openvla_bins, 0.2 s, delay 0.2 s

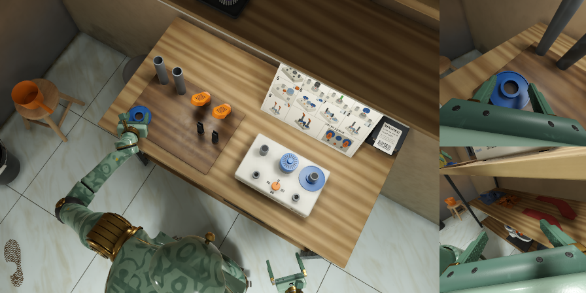R 253 455 1496, -20 -75 63, 97 -24 3, 110. L -336 -126 1524, 1 -62 79, 100 2 0, 66. Base. Camera 2266, 0 -30 -95

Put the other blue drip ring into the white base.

128 128 128 128 128 128 255 128 128 132 128 127 126 154 128 128 128
